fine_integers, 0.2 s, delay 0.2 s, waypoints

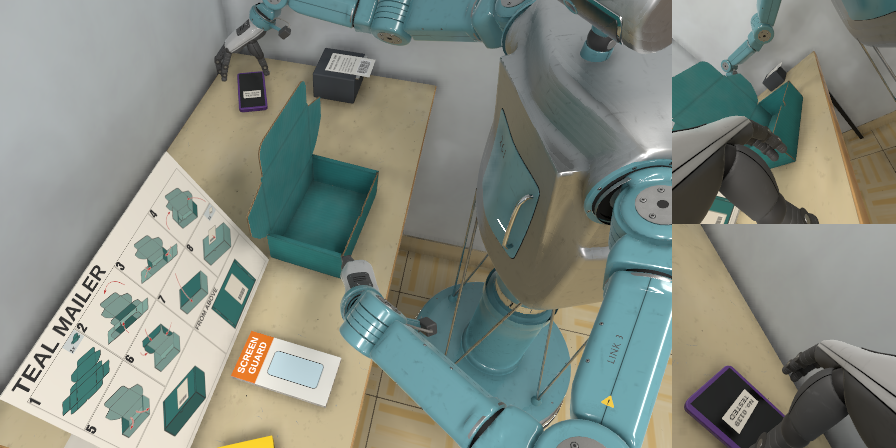R 630 -545 843, 1 0 -100, 100 8 1, 93, tips 15 -7 124, 21 100 126, 4 101 126. L 420 139 853, 2 -17 -99, -8 98 -17, 80, tips 15 1 124, 21 -95 125, 4 -94 125. Base. Camera 500 574 1630, -6 -61 -79, -100 9 0
62965,-54511,84267,21230,23105,51,9255,1494,-693,12434,2124,10046,12565,373,10077,12559,42025,13906,85259,-1340,31184,-2698,8011,1519,90,12416,2122,-9453,12520,374,-9388,12505,0,0,0

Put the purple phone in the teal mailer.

61827,-54293,83195,21231,23105,54,9248,1500,-653,12435,2123,10049,12564,373,10092,12558,42043,13941,85247,-1341,31181,-2708,8115,1559,118,12409,2108,-9527,12564,376,-9348,12502,-49,25,-2
